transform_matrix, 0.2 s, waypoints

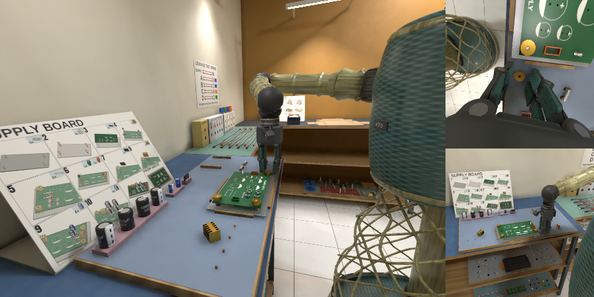R 517 -63 51, 0 0 -100, 91 -42 0, 33. Base. Camera 627 648 300, 7 -97 -24, -100 -6 -5
matrix: 0.416 0.909 0.000 0.517 0.909 -0.416 0.002 -0.063 0.002 -0.001 -1.000 0.051; gripper: 0.033
base: 0.000 0.000 0.000

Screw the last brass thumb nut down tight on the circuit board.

matrix: 0.418 0.908 0.001 0.516 0.908 -0.418 0.004 -0.063 0.004 0.000 -1.000 0.044
